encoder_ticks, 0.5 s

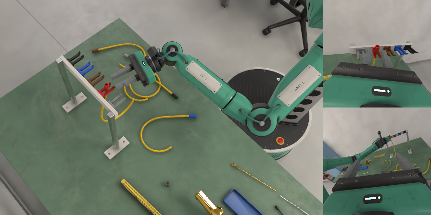R joints 15 14 -9 140 -112 70 -2, 452 -48 1264, 38 92 -10, 87 -40 -28, 110. L joints 39 39 -39 91 -22 -67 70, 779 430 1133, 82 54 -17, 54 -84 -6, 29. Torso joints 790. Camera 613 1004 2167, 0 -43 -90, -99 -12 5
2217,2211,1944,3636,776,2842,2027,110,2490,2492,1602,3088,1794,1284,2845,29,790

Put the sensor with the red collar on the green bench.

2217,2211,1944,3637,776,2842,2028,110,2522,2481,1590,3015,1797,1331,2859,29,790
